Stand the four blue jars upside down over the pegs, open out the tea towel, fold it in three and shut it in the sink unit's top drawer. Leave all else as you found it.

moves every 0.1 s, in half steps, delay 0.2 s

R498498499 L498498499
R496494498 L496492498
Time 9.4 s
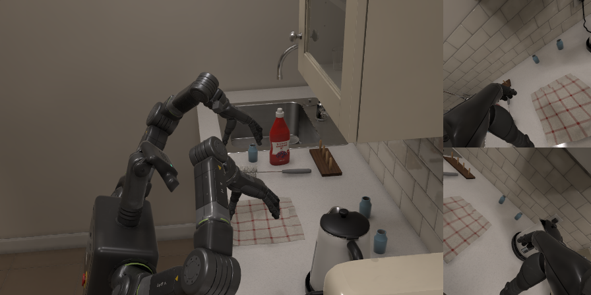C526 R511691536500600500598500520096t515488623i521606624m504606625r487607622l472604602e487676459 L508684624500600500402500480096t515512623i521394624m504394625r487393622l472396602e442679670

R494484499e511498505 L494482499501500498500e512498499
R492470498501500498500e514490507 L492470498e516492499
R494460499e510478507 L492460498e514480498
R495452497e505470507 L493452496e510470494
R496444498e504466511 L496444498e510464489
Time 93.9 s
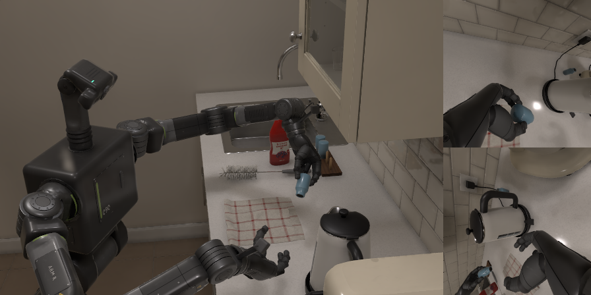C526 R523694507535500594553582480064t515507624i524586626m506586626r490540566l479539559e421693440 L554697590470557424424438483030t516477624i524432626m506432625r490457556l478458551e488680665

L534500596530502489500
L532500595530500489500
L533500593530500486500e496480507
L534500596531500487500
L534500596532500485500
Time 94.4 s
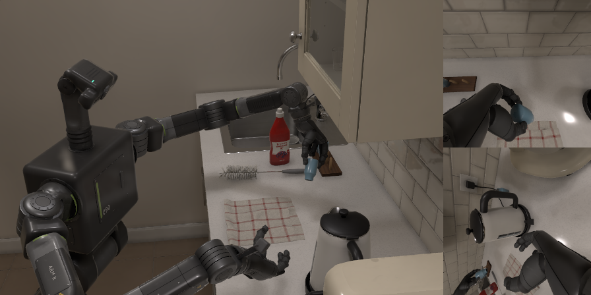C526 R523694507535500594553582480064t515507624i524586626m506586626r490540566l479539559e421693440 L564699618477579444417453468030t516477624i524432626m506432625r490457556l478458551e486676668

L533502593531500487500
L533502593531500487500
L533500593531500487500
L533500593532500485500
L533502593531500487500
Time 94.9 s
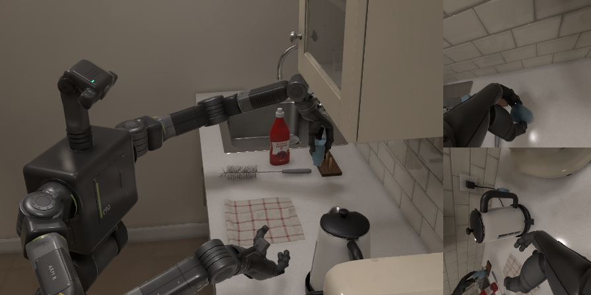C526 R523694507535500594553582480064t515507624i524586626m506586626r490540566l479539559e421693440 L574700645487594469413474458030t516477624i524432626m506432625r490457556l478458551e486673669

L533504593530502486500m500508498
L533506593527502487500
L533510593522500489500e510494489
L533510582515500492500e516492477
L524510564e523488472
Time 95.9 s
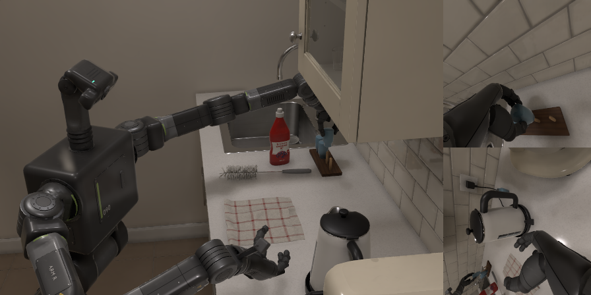C526 R523694507535500594553582480064t515507624i524586626m506586626r490540566l479539559e421693440 L589705686500600500411500455030t516477624i524432626m506432626r490457556l478458551e491670662

hold
hold
hold
L497496496
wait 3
L495512497
L493528496
L494532499
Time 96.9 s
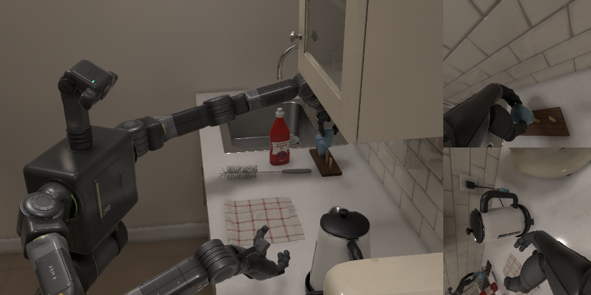C526 R523694507535500594553582480064t515507624i524586626m506586626r490540566l479539559e421693440 L589705685500600500411500455030t516477624i524432626m506432626r490457556l478458551e491670662

L496528500
L496528498
L496532498
L496536498
L496540498
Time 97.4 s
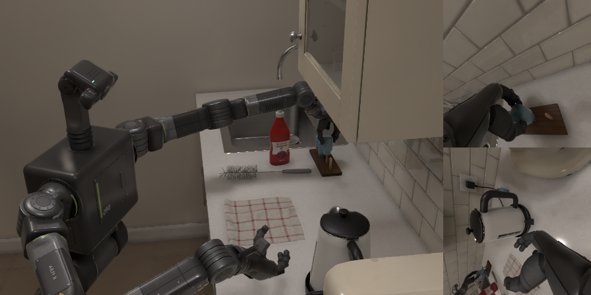C526 R523694507535500594553582480064t515507624i524586626m506586626r490540566l479539559e421693440 L589714685500600500411500455030t516477624i524432626m506432626r490457556l478458551e489674664

L496532498
L496520500
L496508500
hold
hold
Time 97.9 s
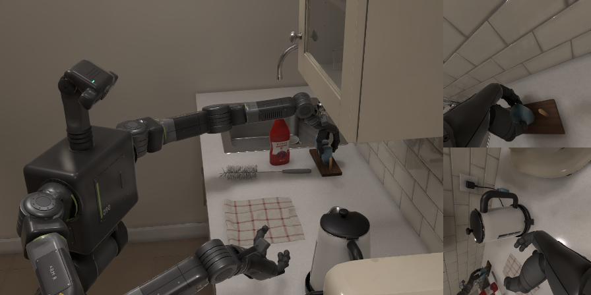C526 R523694507535500594553582480064t515507624i524586626m506586626r490540566l479539559e421693440 L589724685500600500411500455030t516477624i524432626m506432626r490457556l478458551e489679665

hold
R478484507 L498498499t500487497i499507498m500506498
R459470515 Lt500496499i500502499m500502499
R446462518 Lt500501500i500499500m500499500
R446462518 L496494498t500501500i500498500
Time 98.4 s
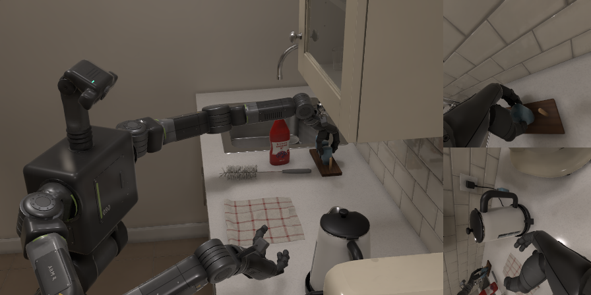C526 R522693508535500594553582480064t515507624i524586626m506586626r490540566l479539559e420693440 L589724685500600500411500455030t516477624i524432626m506432626r490457556l478458551e489679665

R454466515 L494466490497500501500t500501500i500498500m500498500
R466476510e485482490 L489438481495500502500t500502500i500498500m500497500
R479486505 L477434457487500504500t500505500i500494500m500493500r500501501l500501501
R491494500 L461446431478500507500t500510500i500489500m500488500r500503503e479482528
L454464418475498510500t500513500i500486500m500486500r500502506l501502505
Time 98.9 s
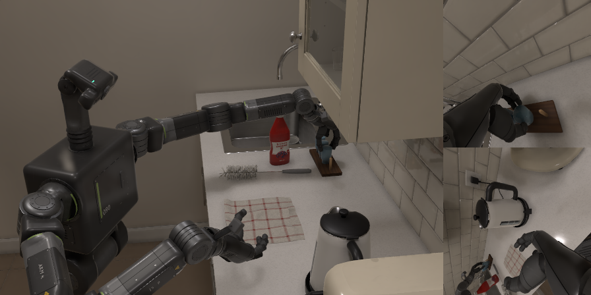C526 R510684512535500594553582480064t515507624i524586626m506586626r490540566l479539559e414688436 L588718683499600498411498455035t516480624i524429626m506430626r490457556l478458551e488677665

L451476412471498512500t500509500r500500505l501501503
L451484408470500514500r500500504l500501503
L450484409470500514500l500501504
L451484408469500513500r500500502
L450484409470500511500r500500502l501500503
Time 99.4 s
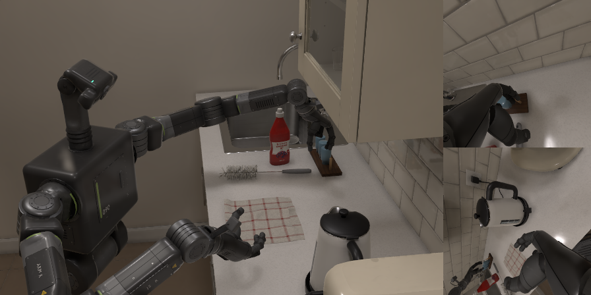C526 R509684512535500594553582480064t515507624i524586626m506586626r490540566l479539559e413687436 L577709661491597476412481456064t515493624i524414626m506414626r490459562l478460555e483675672

L449484407470500511500r500500502
L450484409469500513500r500500502e491502509
L450486409470500514500l500500501e488498510
L451486408471500512500
L451486406470500511500
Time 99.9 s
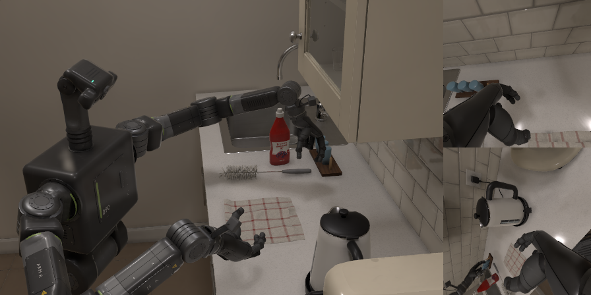C526 R509684512535500594553582480064t515507624i524586626m506586626r490540566l479539559e413687436 L563705636481585450415460464065t515493624i524413626m506414626r490460565l479461559e479676675

L451484408469498513500
L451484408469498513500
L450486409471500512500
L450488409471500512500
L451486408470500511500
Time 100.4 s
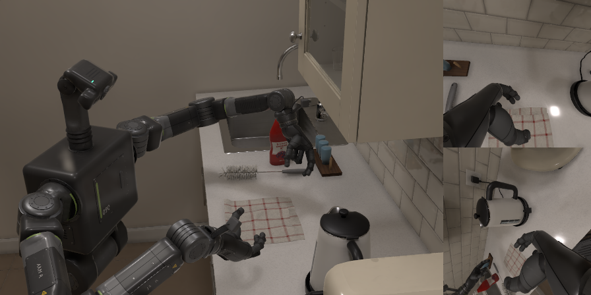C526 R509684512535500594553582480064t515507624i524586626m506586626r490540566l479539559e413687436 L550701611473566430421443477065t515493624i524413626m506414626r490460566l479461560e477677677

L451486408470500511500
L451486408470500511500e501508498
L451486408470498511500
L449488407471500512500
L449488407471500512500
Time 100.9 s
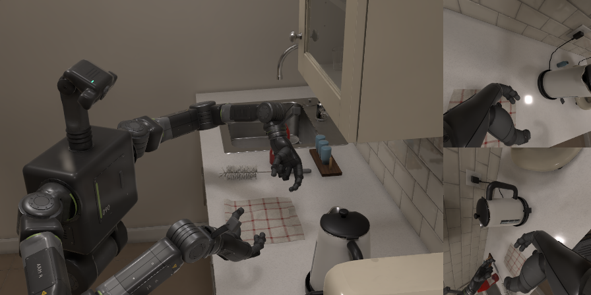C526 R509684512535500594553582480064t515507624i524586626m506586626r490540566l479539559e413687436 L537697585468541415428431494065t515493624i524413626m506414626r490460566l479461560e478680676

L451488410472498511500
L451488410472498511500
L453488416472500511500
L461490431478500509500
L472494450484500505500e514510482
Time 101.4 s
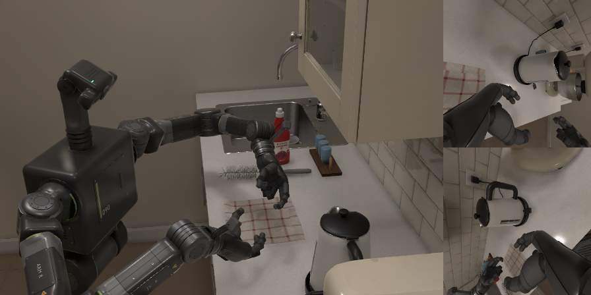C526 R509684512535500594553582480064t515507624i524586626m506586626r490540566l479539559e413687436 L524693560466514407436424512065t515493624i524413626m506414626r490460566l479461560e481686672

L484494474492500503500
L493496492497500501500
hold
hold
R497498501
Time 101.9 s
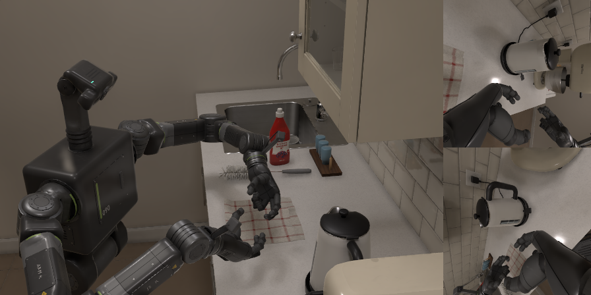C526 R509684512535500594553582480064t515507624i524586626m506586626r490540566l479539559e413687436 L518691548465500406440423522065t515493624i524413626m506414626r490460566l479461560e485688668

hold
L499498502
L498500504
L498500504
hold
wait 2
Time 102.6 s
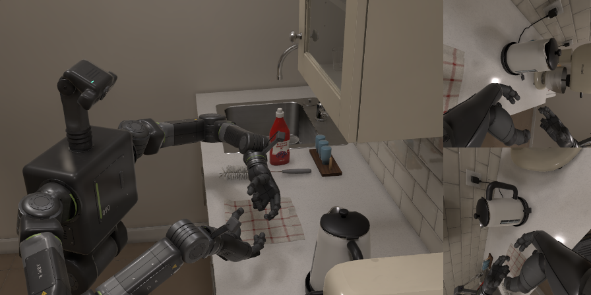C526 R509684512535500594553582480064t515507624i524586626m506586626r490540566l479539559e413687436 L518691549465500406440423522065t515493624i524413626m506414626r490460566l479461560e484689668

B500499504
B499497511
B499494520
B499491528
B498489536
B497487543
B497485550
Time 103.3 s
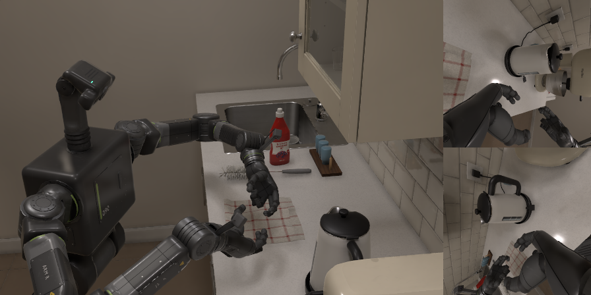C526 R511684517530500596554582483064t515507624i524586626m506586626r490540566l479539559e419687434 L518691554470500405439423519065t515493624i524413626m506414626r490460566l479461560e477688670

B498483556
B498481562
B497480568
B497479572
B497477574
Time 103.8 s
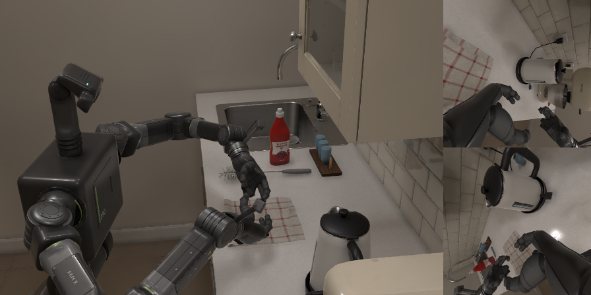C526 R514684532510500599557582494064t515507624i524586626m506586626r490540566l479539559e441687433 L514691569490500401436423507065t515493624i524413626m506414626r490460566l479461560e451688676

B497476578
B497476581
B497475582
B497475582
B497476581
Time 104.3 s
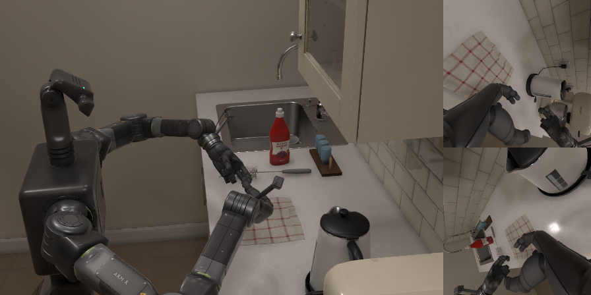C526 R514684554481500598556582511064t515507624i524586626m506586626r490540566l479539559e472687439 L503691590519500402437423488065t515493624i524413626m506414626r490460566l479461560e412688674

B497476580
B497476579
B497477576
B497479571
B497480568
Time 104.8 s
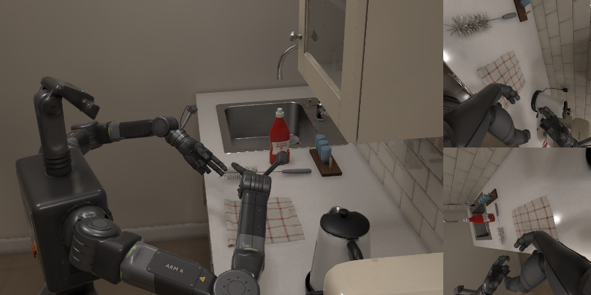C526 R506684577452500588550582527064t515507624i524586626m506586626r490540566l479539559e502687455 L485691608548500412444423469065t515493624i524413626m506414626r490460566l479461560e373688660

B497481562
B497483555
B497485550
B498487543
B499489535
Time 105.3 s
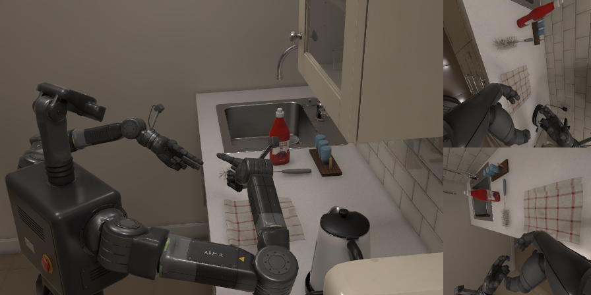C526 R496684593432500573542582539064t515507624i524586626m506586626r490540566l479539559e521687473 L467691618568500427453423456065t515493624i524413626m506414626r490460566l479461560e345688641

B499492528
B499495520
B499497512
hold
hold
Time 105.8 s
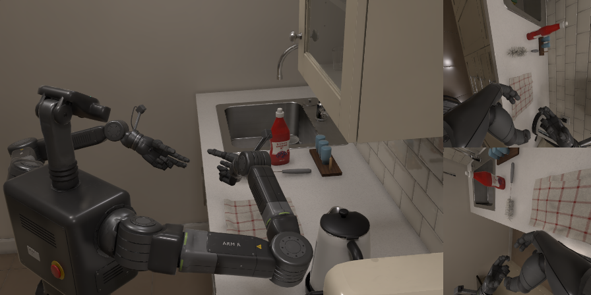C526 R489684600423500564536582544064t515507624i524586626m506586626r490540566l479539559e529687484 L458691621577500436459423451065t515493624i524413626m506414626r490460566l479461560e334688629

hold
R515500492489504495500
R531502484480508490500
R541502481473512486500
R545504478469514486500
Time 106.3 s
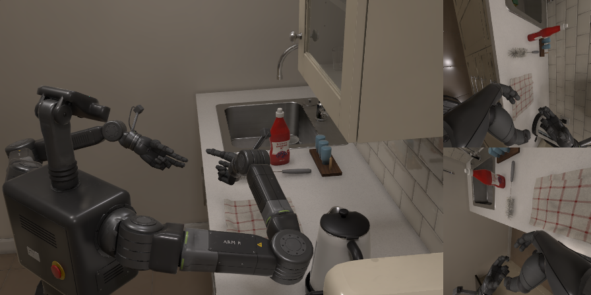C526 R489684600423503564538583541064t515507624i524586626m506586626r490540566l479539559e530686485 L457691621577500436459423450065t515493624i524413626m506414626r490460566l479461560e333689628

R547504479467514485500
R546506481467512485500
R546506481468512484500
R546506481468514484500
R546504481466514483500
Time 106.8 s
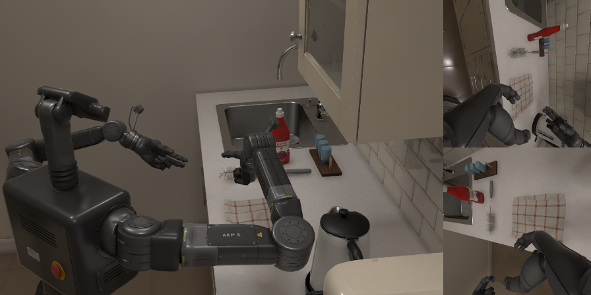C526 R502687595433531568552585512064t515507624i524586626m506586626r490540566l479539559e531678486 L457691621577500436459423450065t515493624i524413626m506414626r490460566l479461560e333688628

R545506482467514485500
R545506482467514485500
R545506482468512484500
R547506483466514483500
R545506482468514484500e493468532
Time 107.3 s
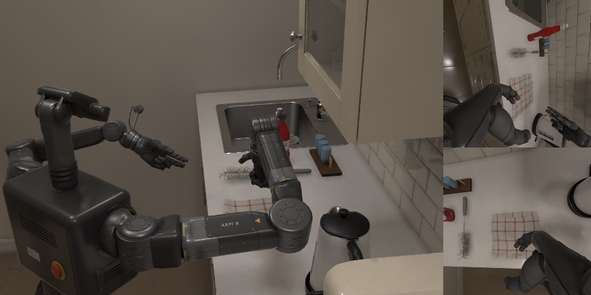C526 R516690590448560562563575480064t515507624i524586626m506586626r490540566l479539559e530670492 L457691621577500436459423450065t515493624i524413626m506414626r490460566l479461560e333688628

R545506482468514484500
R545506482467514485500
R544508484467514485500e486464536 Le502500501
R544508484468512484500e484450532
R547508483468512484500e481452533
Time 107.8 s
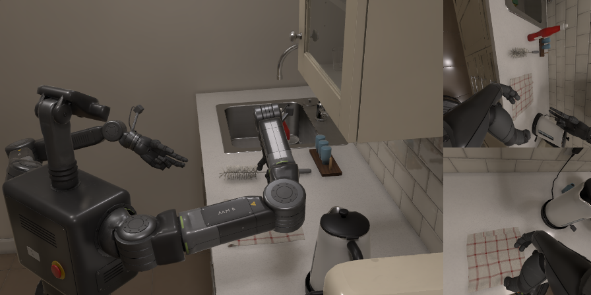C526 R529693585466583545568555451064t515507624i524586626m506586626r490540566l479539559e528662501 L457691621577500436459423450065t515493624i524413626m506414626r490460566l479461560e333688628

R547508483468514484500e476452542
R547508483468514484500e474460547
R547508483468514484500e471468548
R553512480468514484500e474486552
R563512474469514482500
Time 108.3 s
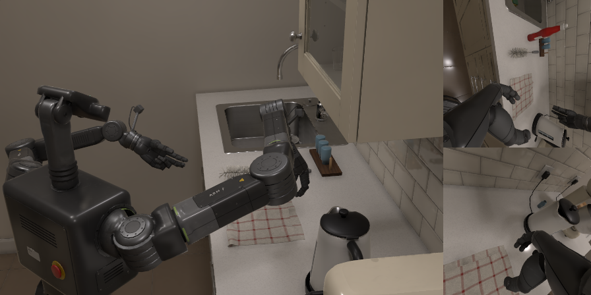C526 R543697581483596520566527430064t515507624i524586626m506586626r490540566l479539559e523650511 L457691621577500436459423450065t515493624i524413626m506414626r490460566l479461560e333688628

R574516461472512484500
R584516450479512485500
R590516442487510486500
R590514438495506488500
R588514433500502491500e517508471
